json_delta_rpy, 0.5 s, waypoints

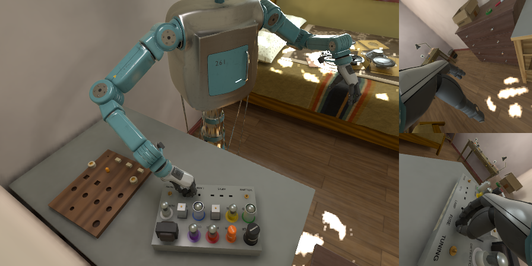R 425 -373 76, -1 0 -100, 71 71 -1, 16, tips 15 31 124, 24 62 125, 7 63 126. L 397 423 205, 0 0 -100, -100 0 0, 96, tips 15 12 123, 21 -106 124, 4 -106 125. Base. Camera 862 -518 816, -64 32 -70, 47 88 -3

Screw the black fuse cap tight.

{"right": {"position": {"x": -0.8, "y": 2.9, "z": 0.5}, "rotation": {"roll": 0.3, "pitch": -0.4, "yaw": -51.5}, "grip": 0.02, "thumb": {"thumb_x": 1.2, "thumb_y": 10.7, "thumb_z": -3.4}, "index": {"index_x": -1.5, "index_y": -6.6, "index_z": -2.0}, "middle": {"middle_x": -1.3, "middle_y": -7.1, "middle_z": -3.0}}, "left": {"position": {"x": -0.1, "y": -0.1, "z": 0.0}}, "base": {"forward": -0.2, "left": -0.1, "turn_left": 0.0}}
